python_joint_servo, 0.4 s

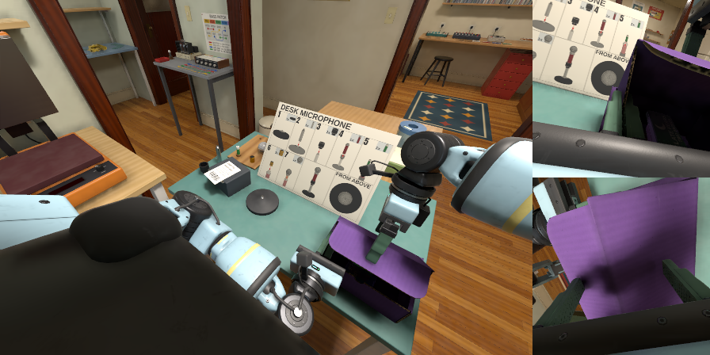R joints 114 4 -102 66 115 -90 -31, 489 5 974, -32 1 -95, 95 0 -32, 107. L joints 68 28 -101 113 -46 -96 104, 481 93 908, 100 5 0, 5 -100 6, 2. Torso joints 457. Base. Head 37 42. Camera 149 51 1380, 59 45 -67, 61 -80 0
right.servo_j([1.994, 0.075, -1.772, 1.149, 2.005, -1.575, -0.537])
right.gripper.move(0.107)
left.servo_j([1.195, 0.487, -1.763, 1.975, -0.797, -1.677, 1.810])
left.gripper.move(0.002)
torso.move(0.457)
base.move(0.000, 0.000, 0.000)
head.move(0.651, 0.736)

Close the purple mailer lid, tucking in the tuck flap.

right.servo_j([1.995, 0.076, -1.773, 1.152, 2.003, -1.574, -0.534])
left.servo_j([1.194, 0.488, -1.761, 1.978, -0.785, -1.674, 1.806])
left.gripper.move(0.022)
